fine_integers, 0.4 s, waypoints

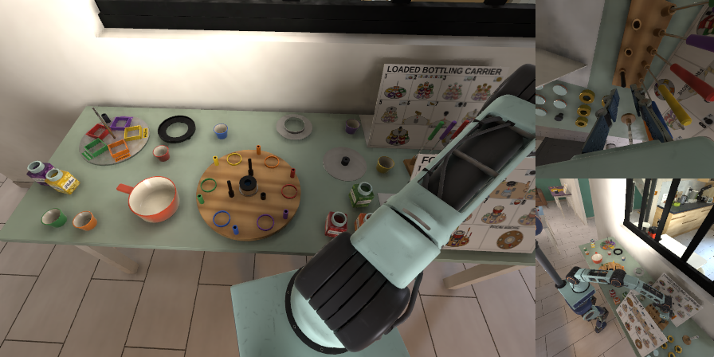R 338 -680 141, 8 -23 -97, 93 35 0, 28. Base. Camera -10 118 751, 55 -13 -83, -23 -97 0
33839,-68042,14064,16654,24149,-2127,2783,0,0,0

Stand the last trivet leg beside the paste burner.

33795,-68196,9822,16650,24143,-2135,2787,0,-2,0
